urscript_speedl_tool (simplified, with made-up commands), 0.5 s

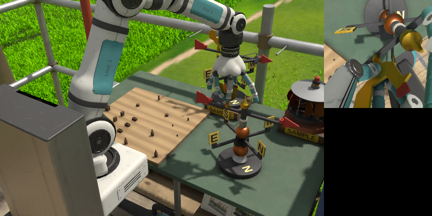R 192 622 1022, -1 100 -7, -62 -6 -78, 0, tips 0 -6 145, 89 -29 145, 5 6 148, -4 7 146, -89 -29 145. Base. Camera 901, -3 54 84, 100 5 0

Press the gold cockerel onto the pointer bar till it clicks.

speedl(in_tool([-0.001, -0.006, 0.008, -0.01, -0.01, 0.07]), a=5)
rq_move(196)
set_thumb([0.000, -0.016, 0.020])
set_index([0.000, 0.000, 0.000])
set_middle([0.010, 0.014, 0.022])
set_ring([-0.009, 0.012, 0.017])
set_little([0.000, 0.000, 0.000])
set_base([0.000, 0.000, 0.000])
